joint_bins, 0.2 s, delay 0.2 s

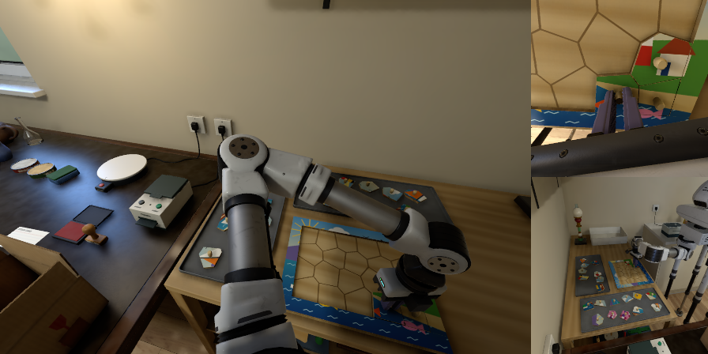R joints -25 105 94 133 81 77 -120, 502 -232 31, 0 0 -100, 23 -97 0, 11. Torso joints 557. Base. Camera 255 15 561, 77 14 -62, 18 -98 0

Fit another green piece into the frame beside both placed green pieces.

128 128 128 128 128 128 128 63 128 128 128 128
